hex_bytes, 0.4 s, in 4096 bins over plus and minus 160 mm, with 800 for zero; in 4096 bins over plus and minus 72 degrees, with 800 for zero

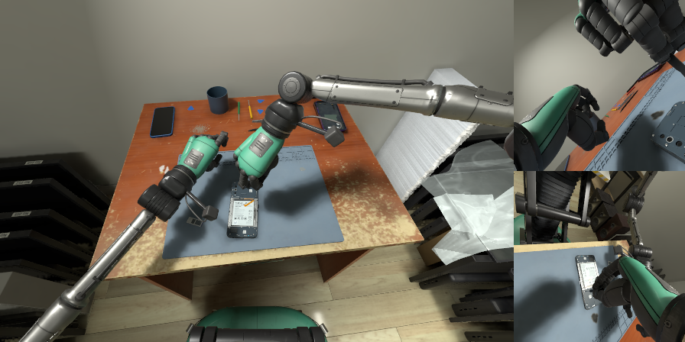R 4 413 278, -2 99 12, -70 7 -71, 0, tips 13 38 124, 21 48 122, 4 54 123, -9 33 67, -19 34 62. L -94 434 401, 26 63 73, -38 76 -52, 10, tips 17 -29 107, 18 -65 108, 6 -43 74, -10 -40 66, -21 -40 60. Base. Head 0 44. Camera 1258, 0 80 60, 100 0 0

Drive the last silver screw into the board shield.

7FF80080480780784DFEC800800800800800800800800800800800800800800800800800800800800800E47800800800800800800800800800800800800800800800800800800800800
